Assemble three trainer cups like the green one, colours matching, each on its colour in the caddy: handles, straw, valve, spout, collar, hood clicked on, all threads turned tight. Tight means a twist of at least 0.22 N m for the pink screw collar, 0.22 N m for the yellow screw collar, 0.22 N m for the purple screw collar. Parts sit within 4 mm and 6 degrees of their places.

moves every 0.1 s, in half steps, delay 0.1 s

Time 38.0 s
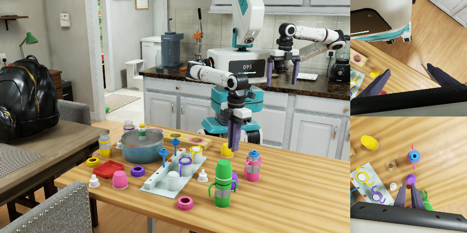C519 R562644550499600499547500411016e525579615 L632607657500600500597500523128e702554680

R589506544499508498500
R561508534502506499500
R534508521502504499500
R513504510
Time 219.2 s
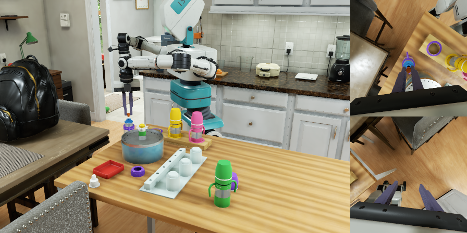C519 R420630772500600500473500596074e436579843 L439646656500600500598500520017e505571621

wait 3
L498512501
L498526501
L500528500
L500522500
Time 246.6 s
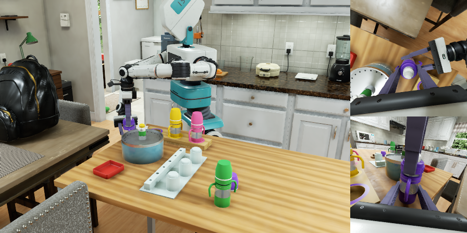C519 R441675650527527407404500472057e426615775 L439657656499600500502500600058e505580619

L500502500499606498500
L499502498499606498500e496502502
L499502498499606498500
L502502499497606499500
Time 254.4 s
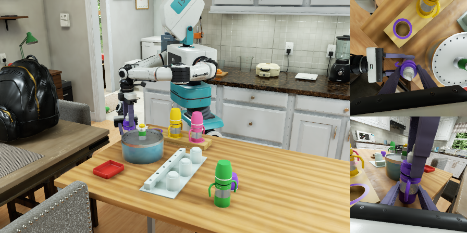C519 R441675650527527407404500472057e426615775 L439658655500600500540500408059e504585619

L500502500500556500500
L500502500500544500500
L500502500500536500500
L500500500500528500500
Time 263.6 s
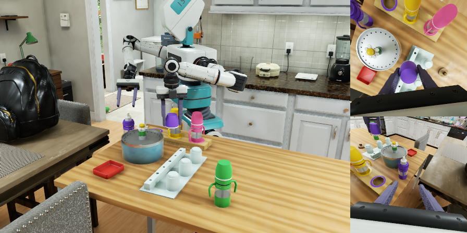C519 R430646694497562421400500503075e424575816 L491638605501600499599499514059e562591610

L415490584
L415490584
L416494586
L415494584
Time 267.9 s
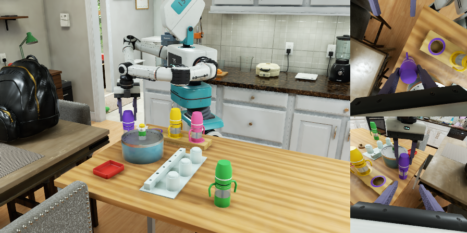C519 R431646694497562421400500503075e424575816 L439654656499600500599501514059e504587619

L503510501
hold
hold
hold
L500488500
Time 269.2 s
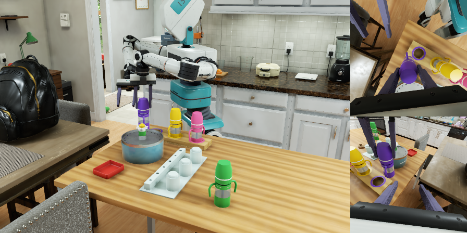C519 R430646694498562421400500503075e424575816 L462639667499600499599501514059e516579614

L535504518
L516504508
hold
hold
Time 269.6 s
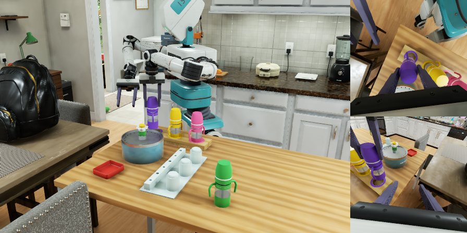C519 R430646694497562421400500503075e424575816 L469640671500600500599500514059e517580613

hold
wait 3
L508508514
L514516524497500499500
L512528519
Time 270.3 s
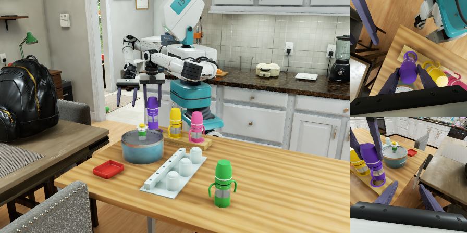C519 R430646694497562421400500503075e424575816 L470641673500600500599500514059e516580614

L506536509
L503536503
L501532502
L500526500
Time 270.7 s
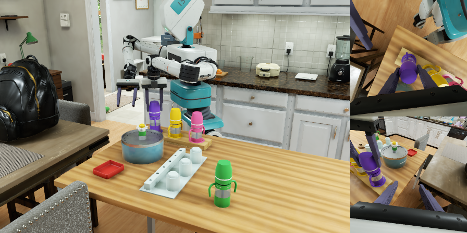C519 R430647694497562421400500503075e424575816 L472648675500600499599500514059e515583614

L500520500
L500512500
hold
hold
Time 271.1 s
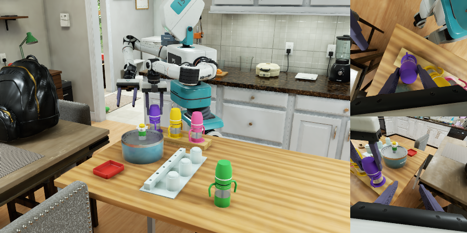C519 R430646694497562421400500503075e424575816 L472652675500600499599500514059e514585614

L500502500500500500515
hold
hold
hold
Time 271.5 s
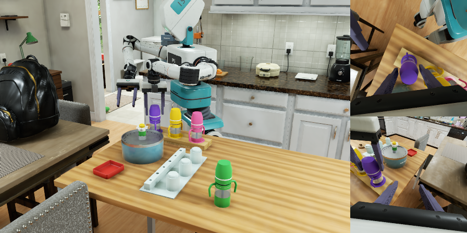C519 R430647694497562421400500503075e424575816 L472652675500600499599500514074e514585614

hold
hold
L500486500
L499468498
L500450500
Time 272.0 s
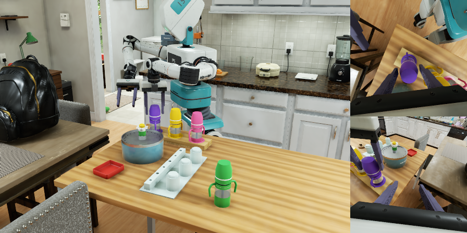C519 R430646694497562421400500503075e424575816 L472649675500600499599500514074e515583614

L499438498e502466506
L499436492
L494436481499500498526
L488432455
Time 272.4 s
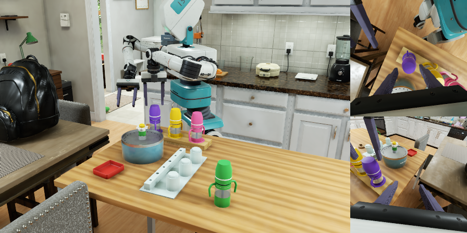C519 R430646694497562421400500503075e424575816 L471635673500600499599500514074e516577614

L483428436
L483438431
L483458438500500500500
L488478453
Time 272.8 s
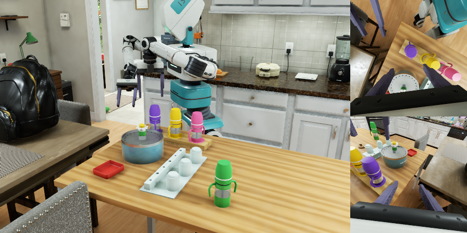C519 R430646694497562421400500503075e424575816 L468622659501600499599499514100e522575613

L492494469
L496502484
L498502496
hold
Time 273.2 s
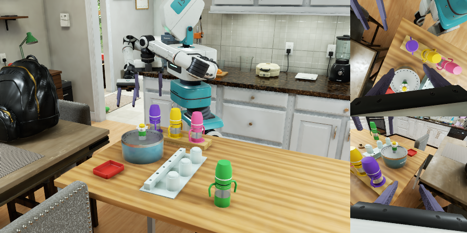C519 R430647694497562421400500503075e424575816 L466621654501600499599499514100e524576612

hold
hold
hold
hold
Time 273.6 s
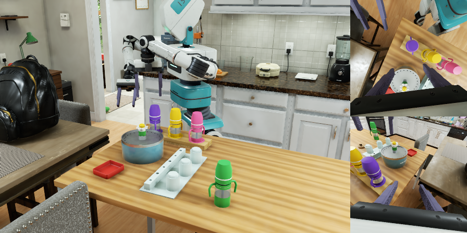C519 R430646694497562421400500503075e424575816 L466621654501600499599500514100e524576612

hold
hold
hold
hold
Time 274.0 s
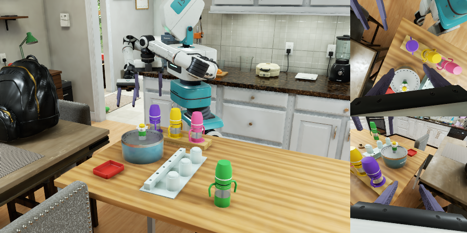C519 R430646694497562421400500503075e424575816 L466621654501600499599500514100e524576612

done
